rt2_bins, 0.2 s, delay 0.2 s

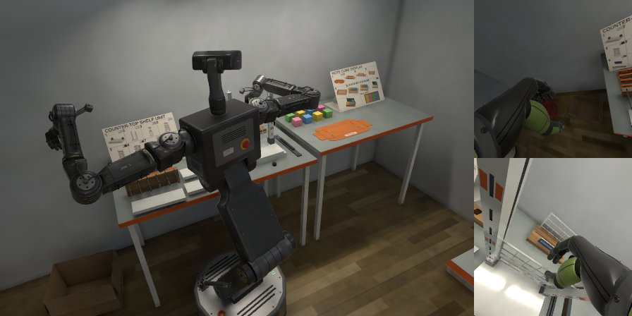R 388 -476 1022, -1 -1 -100, 97 -24 -1, 23, tips 15 28 124, 24 66 125, 6 65 125, -10 41 65, -22 39 59. L 378 503 1194, 9 2 -100, -96 -27 -9, 56, tips 15 -11 124, 21 -82 125, 4 -83 125, -13 -82 122, -27 -85 109. Base. Camera -942 646 1798, 68 -51 -53, -63 -77 -7

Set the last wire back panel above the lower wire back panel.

0 136 122 161 128 128 128 195 128 128 128 128 128 128 128 128 128 128 128 128 128 128 128 128 128 128 128 128 128 104 128 128 128 128 128 128 128 128 128 128 128 128 128 128 128 128 128 128
